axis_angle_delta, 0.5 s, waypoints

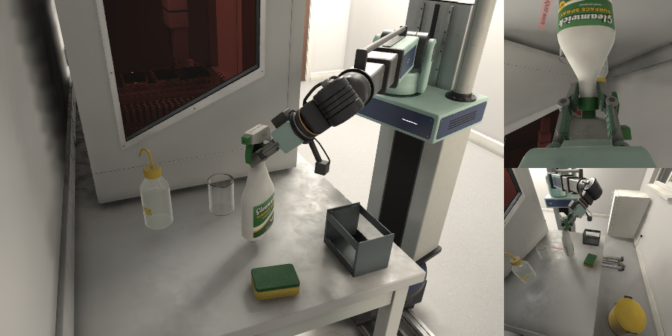R 720 139 240, 29 -67 -69, 92 40 0, 31. Camera 1197 771 646, -51 -71 -48, -81 59 0

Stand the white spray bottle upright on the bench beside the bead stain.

position: -13.3 -1.3 -0.2; rotation: -0.10 0.00 1.00 4.4; gripper: 0.1
